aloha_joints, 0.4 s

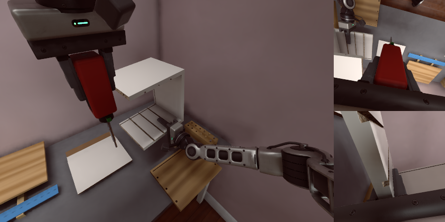R joints 49 32 -87 76 101 31 49, 607 -69 916, 86 51 -1, -3 6 100, 15. L joints 126 25 -89 102 -63 101 -71, 370 71 1231, 14 8 -99, -50 86 0, 42. Torso joints 466. Base. Head -10 38. Camera 127 -15 1353, 78 -14 -61, -17 -99 0
[2.208, 0.439, -1.561, 1.785, -1.104, 1.763, -1.244, 0.38, 0.863, 0.555, -1.516, 1.335, 1.757, 0.549, 0.852, 0.13, 0.466, 0.000, 0.000, 0.000, -0.172, 0.656]

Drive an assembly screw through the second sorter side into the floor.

[2.210, 0.440, -1.558, 1.790, -1.102, 1.763, -1.240, 0.29, 0.811, 0.504, -1.494, 1.377, 1.816, 0.596, 1.010, 0.00, 0.467, 0.000, 0.000, 0.000, -0.171, 0.657]
